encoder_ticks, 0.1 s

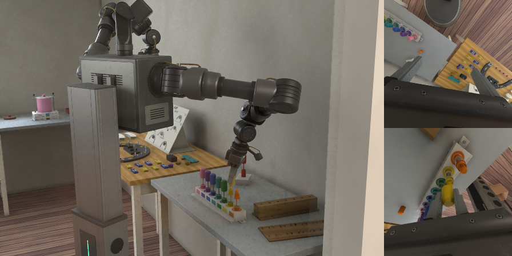R joints 80 64 -113 131 -58 -12 35, 303 -320 149, -10 24 -97, -91 -41 -1, 24. L joints 136 28 -93 138 -69 41 -154, 330 159 501, 0 0 -100, 0 100 0, 110. Torso joints 924. Base. Camera -1040 -1374 734, 71 67 -21, 68 -73 -2
2953,2780,768,3535,1389,1912,2447,24,3600,2367,985,3614,1262,2511,298,110,924,0,0,2048

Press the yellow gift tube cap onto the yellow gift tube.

2949,2787,767,3547,1387,1906,2449,0,3599,2367,984,3613,1261,2510,296,110,924,0,0,2048
